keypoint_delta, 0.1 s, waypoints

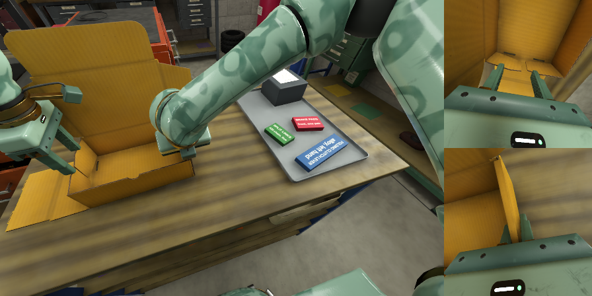R -101 358 300, -17 89 43, 94 1 34, 12. L -338 297 224, -1 100 4, 33 4 -94, 57. Base. Head -16 50. Camera 380, 0 76 65, 100 0 0

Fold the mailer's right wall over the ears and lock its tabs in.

R500512500506498508497497504 L510501507503500491500502500 B500500500 E501500
